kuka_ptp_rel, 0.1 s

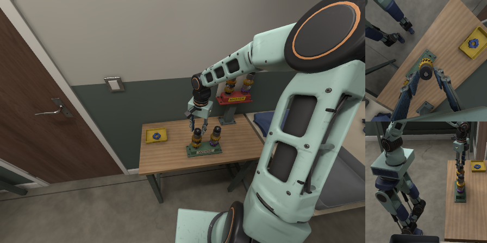R joints 21 29 43 111 -27 50 -121, 465 103 209, 1 -1 -100, 39 92 -1, 46. Torso joints 413. Base. Camera 0 142 750, 69 6 -72, 9 -100 0

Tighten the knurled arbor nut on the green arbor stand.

PTP_REL {A1 -1.08, A2 -0.71, A3 -1.63, A4 -0.04, A5 1.77, A6 -0.34, A7 6.46}
GRIP(6.0)
